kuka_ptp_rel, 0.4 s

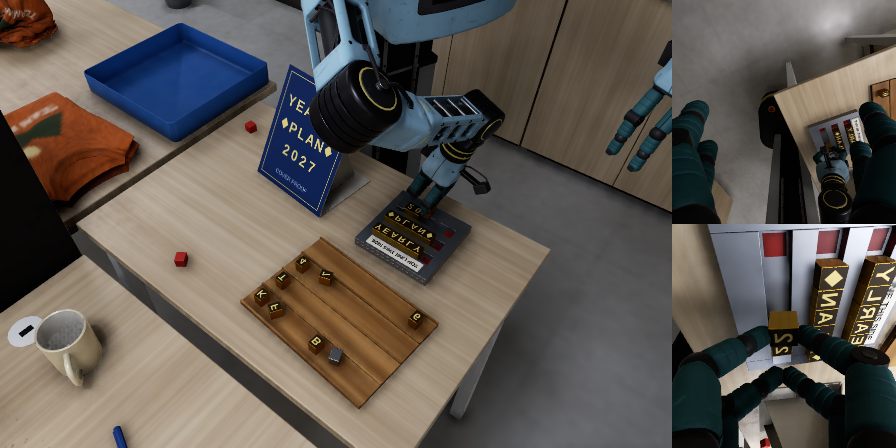R joints 76 26 -122 120 -108 77 -11, 232 -119 68, -18 -24 -95, 38 -91 16, 16, tips 19 -16 130, 19 16 131, -19 5 127, -19 -7 128. L joints 93 16 -78 77 -90 103 -29, 511 38 361, 0 0 -100, 0 -100 0, 112, tips 19 66 131, 19 -66 131, -19 -66 131, -19 66 131. Torso joints 746. Base. Camera 811 -626 836, -59 32 -75, 47 88 0

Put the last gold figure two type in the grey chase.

R: PTP_REL {A1 -1.81, A2 -0.76, A3 -1.11, A4 -1.90, A5 -1.78, A6 -1.23, A7 0.03}
R: GRIP(1.6)
